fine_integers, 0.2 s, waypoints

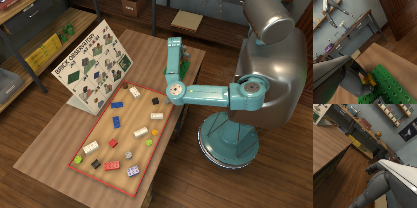R 419 -420 205, 0 0 -100, 98 -20 0, 96, tips 15 -12 123, 21 106 124, 4 106 125. L 500 -82 32, 0 0 -100, 2 100 0, 15, tips 15 -26 124, 15 -67 125, 6 -45 63. Base. Camera 309 808 888, 20 -51 -83, -93 -37 1
41896,-42017,20454,-24307,-19874,-30,9600,1504,-1201,12308,2122,10564,12425,404,10634,12532,49951,-8186,3177,-348,-31395,-17,1473,1518,-2592,12407,1513,-6668,12505,646,-4462,6306,0,0,0

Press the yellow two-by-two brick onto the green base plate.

41962,-42035,20383,-24220,-20075,-15,9600,1500,-1198,12308,2123,10560,12426,403,10630,12534,49876,-8001,2377,-346,-31504,31,25,1768,-5047,11605,1862,-4368,11705,647,-4469,6305,-1,-2,-1
